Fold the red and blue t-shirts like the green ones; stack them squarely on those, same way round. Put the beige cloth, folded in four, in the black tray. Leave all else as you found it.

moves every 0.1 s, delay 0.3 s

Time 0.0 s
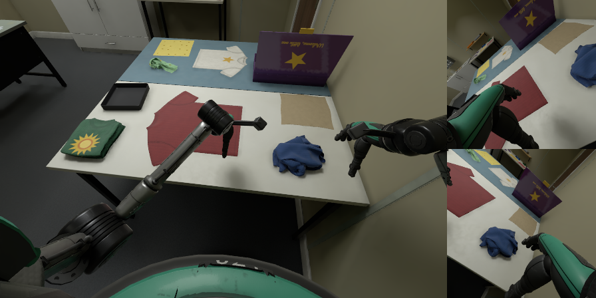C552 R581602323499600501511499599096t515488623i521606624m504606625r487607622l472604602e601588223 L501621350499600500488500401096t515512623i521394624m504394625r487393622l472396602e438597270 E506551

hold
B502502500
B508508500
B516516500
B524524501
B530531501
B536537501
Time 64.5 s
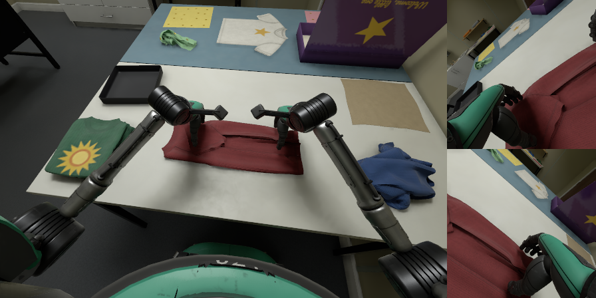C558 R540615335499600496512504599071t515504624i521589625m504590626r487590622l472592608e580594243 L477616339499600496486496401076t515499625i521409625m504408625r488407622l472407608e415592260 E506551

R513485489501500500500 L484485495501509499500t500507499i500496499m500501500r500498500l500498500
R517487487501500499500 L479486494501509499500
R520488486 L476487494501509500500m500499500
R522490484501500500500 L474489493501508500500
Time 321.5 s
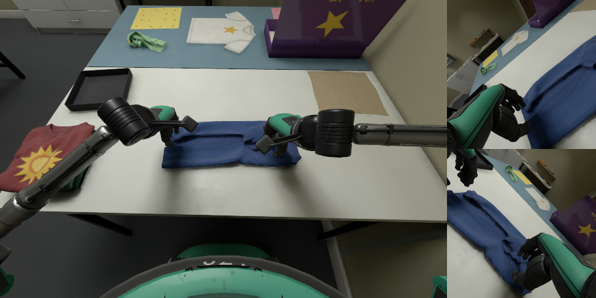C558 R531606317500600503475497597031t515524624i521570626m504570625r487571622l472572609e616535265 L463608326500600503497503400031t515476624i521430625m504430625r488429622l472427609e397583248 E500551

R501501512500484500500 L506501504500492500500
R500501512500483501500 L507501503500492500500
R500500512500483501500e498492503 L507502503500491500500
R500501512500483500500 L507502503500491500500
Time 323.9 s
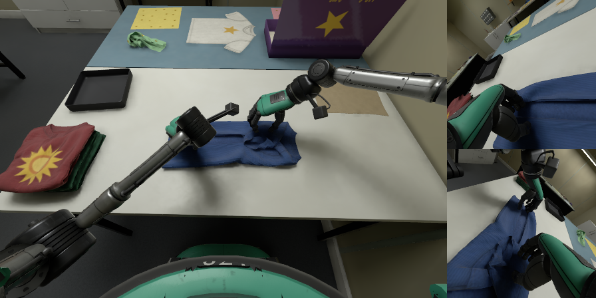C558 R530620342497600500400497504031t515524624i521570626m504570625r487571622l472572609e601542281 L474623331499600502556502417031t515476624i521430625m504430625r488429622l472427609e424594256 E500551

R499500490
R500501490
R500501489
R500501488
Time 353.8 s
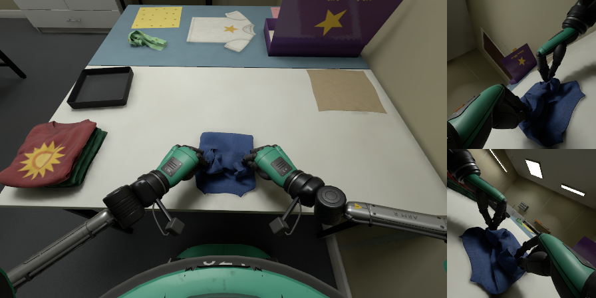C558 R517617310467584543450446567000t514550624i526557626m502546624r487547622l472549609e619559243 L484618310533584543449554433000t514456624i523446627m504454623r487453621l472451610e391581218 E500551

R500499515 L500499515 B484500500
R500499515 L499499516 B484500500
R501500515 L500500515 B485500500
R501500514 L500499513 B487500500
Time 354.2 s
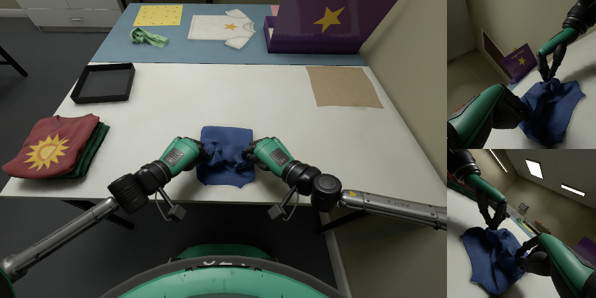C558 R517617316467584544450446567000t514550624i526557626m502546624r487547622l472549609e617560246 L484618316533584543449554433000t514456624i523446627m504454623r487453621l472451610e391582224 E500551

R500500512 L500499512 B488500500
R500500510 L500500510 B490500500
R500500507 L500500507 B492500500
R500500504 L500500504 B495500500
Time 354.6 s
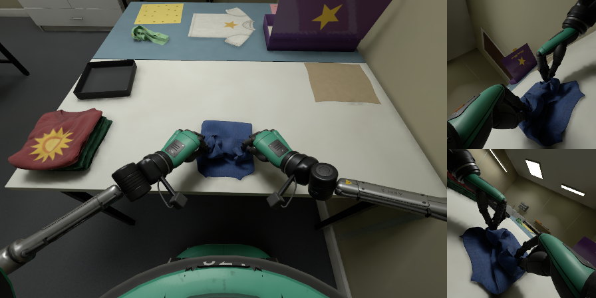C558 R517617322467584544450446567000t514550624i526557626m502546624r487547622l472549609e616561248 L484618322533584543449554433000t514456624i523446627m504454623r487453621l472451610e392582230 E500551

L500500503
hold
R500500501
hold
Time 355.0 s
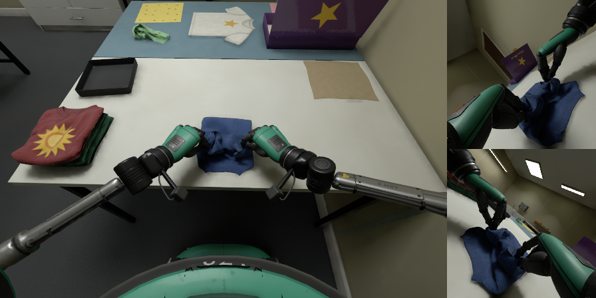C558 R517617326467584544450446567000t514550624i526557626m502546624r487547622l472549609e616562250 L484618325533584543449554433000t514456624i523446627m504454623r487453621l472451610e392582233 E500551

hold
hold
hold
hold
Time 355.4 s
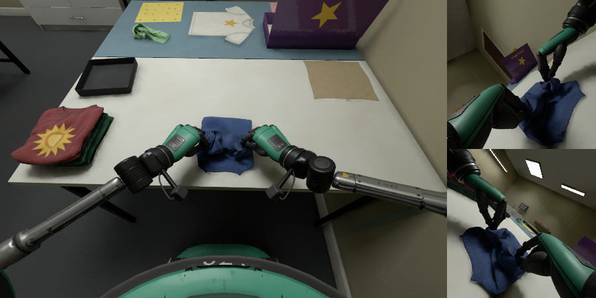C558 R517617326467584544450446567000t514550624i526557626m502546624r487547622l472549609e615562250 L484618325533584543449554433000t514456624i523446627m504454623r487453621l472451610e392582233 E500551

R500500500499500499500t505525487i494483493m502494497r500502500l500501500 L500500500499500501500t504473486i496520491m500502499r500498501l500498500
R500500500498500498500t503506496i496494497m501504500r499511501l498508501 L500500500498500502500t503491495i497506497m500493501r499489502l498491501
R500499500497500498500t502481501i497508499m501519501r499520501l499519501 L501499500497500502500t501513500i499489500m499482503r499479501l498479501
R500499500496500497500t503475502i498514500m500525502r500522501l500521500 L501499500496500503500t502521501i499483500m499478503r499477500l499478500
R499499499496500497500t502474502i498515500m500519502r501513500 L501499499496500503500t502524501i499483499r501484499l501486499
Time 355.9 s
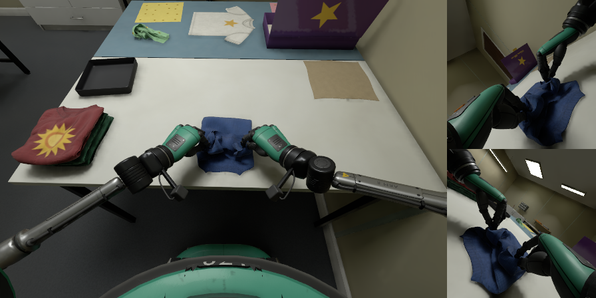C558 R517617326468584543450446568000t513550623i524558626m503547625r487548622l472550609e615561251 L484618325532585543449553433000t514455624i523446627m504454623r487452622l472450610e392582234 E500551

R499499499496500497500t500481500i499510500m501511500r501508499l501508499 L501500499496500503500t500517500i499488498m501488500r501492499l502494499
R499500498495500497500t499491500i499503500m501504499r501504499l501505500 L501500499495500503500t500507500i500495499l502496499
R499499498495500496500t499496500 L501500499495500504500
R498499498495500496500i500499500 L501500499495500504500
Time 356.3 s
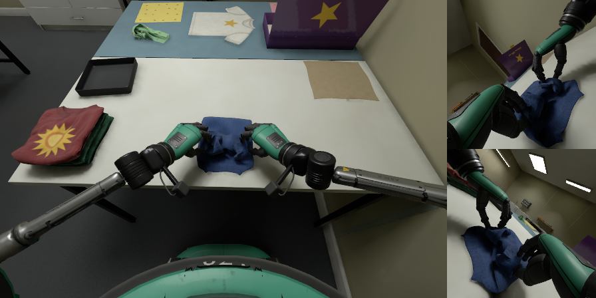C558 R517617325471587539448451570026t516529625i522570626m503569626r487569623l472570610e616559252 L484618325529587539447549431026t515473625i521431626m503433626r487429622l471429610e391581236 E500551

R499500497495500496500 L501500498495500504500l500499500
R499500496494500496500 L502500497494500504500i500501500
R499500495494500495500 L502500496494500504500
R497500494494500495500 L502501494494500504500
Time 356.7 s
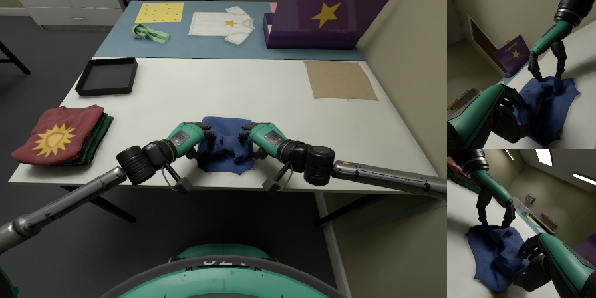C558 R517617324475591533446459573038t515520625i521574626m504573625r488573622l472575610e615557256 L484618324525591533445541427038t515480624i521426625m504427625r487426622l473425609e391580240 E500551

R497501492494500495500 L502502492494500505500
R497502491494500495500 L503502490494500505500
R497502490494500495500 L503501490494500505500
R498502489493500495500 L503502488493501505500
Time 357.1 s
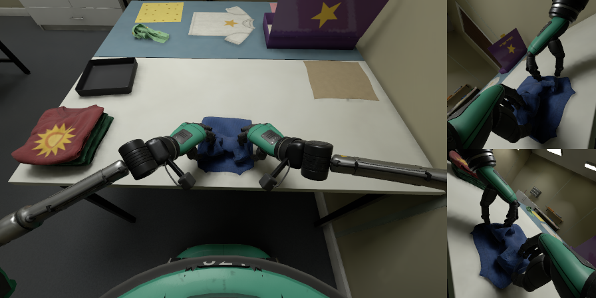C558 R516618322481595526443468576038t515520625i521573626m504573625r488573622l472575610e614555259 L485619322520595525443532424038t515480624i521427625m504427625r487426622l473425609e391579243 E500551

R498502488493500495500 L502502488493501505500
R498502488493500495500 L501503488493500505500
R499503487493500495500 L501503487493500505500
R499503486493500495500e497496507 L501502486493500505500
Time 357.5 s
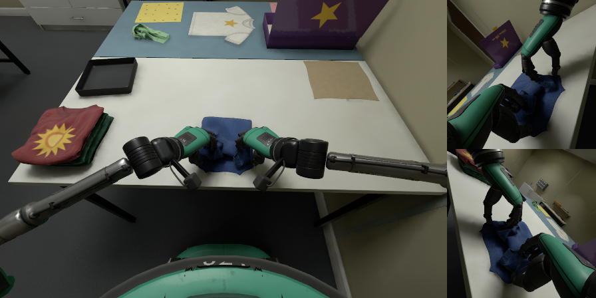C558 R515619318488598517442479578038t515520625i521573626m504573625r488573622l472575610e613554262 L486620318513598517441521422038t515480625i521427625m504427625r487426622l473425609e393580246 E500551

R499502485494500495500e497496507 L501501485494500505500
R499500482494500496500 L500501482494500505500
R500500480494500496500 L500501480494500505500
R501500483494500496500 L499500483495500504500
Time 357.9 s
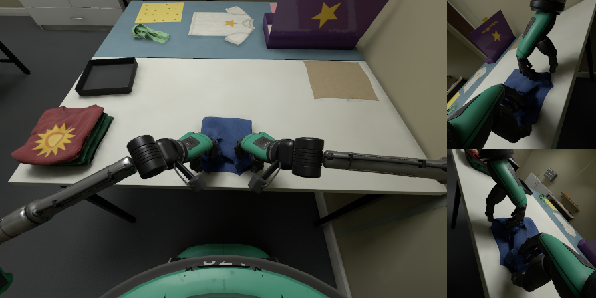C558 R515620312495600508441491580038t515520625i521573626m504573625r488573622l472575610e612553264 L486621312506600507439509421038t515480625i521427625m504427625r487426622l473425609e394580248 E500551

R502499488495500496500 L499499488495500503500
R502496494 L498497494
R502493499499500499500 L497493499498500501500
R503490501499500499500 L496490501499500501500
